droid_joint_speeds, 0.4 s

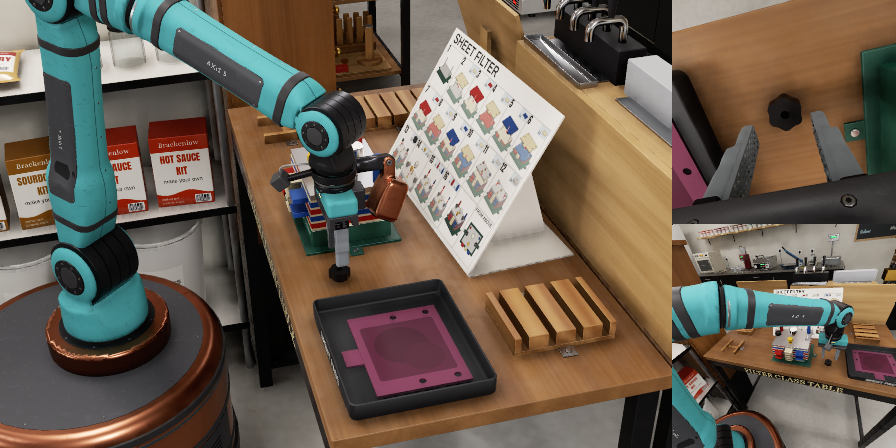R joints 56 2 108 0 69 -46, 399 -501 59, 0 0 -100, 17 98 0, 46. Camera -73 -1692 897, 31 79 -52, 92 -39 -4

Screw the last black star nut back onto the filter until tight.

[0.00, 0.03, 0.09, 0.00, -0.12, 0.00, 0.58]
